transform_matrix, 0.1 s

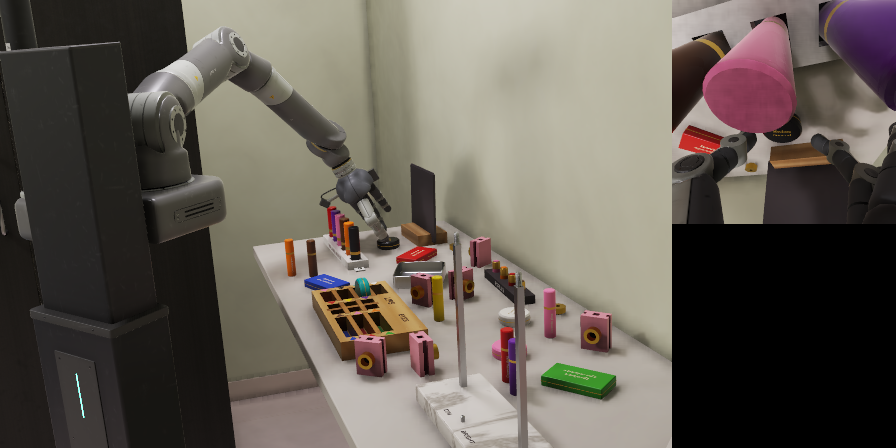R 801 14 49, 27 -35 -89, 82 58 2, 70, tips 0 -48 176, 30 125 157, 0 46 178, -30 125 157. Base. Camera -909 -1161 593, 77 59 -24, 59 -80 -8
matrix: -0.511 0.815 0.273 0.801 0.734 0.579 -0.355 0.014 -0.447 0.019 -0.894 0.049; gripper: 0.070; thumb: 0.000 -0.048 0.176; index: 0.030 0.125 0.157; middle: 0.000 0.046 0.178; ring: -0.030 0.125 0.157
base: 0.000 0.000 0.000

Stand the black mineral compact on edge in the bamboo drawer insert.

matrix: -0.511 0.815 0.273 0.798 0.734 0.579 -0.355 0.013 -0.447 0.018 -0.894 0.042
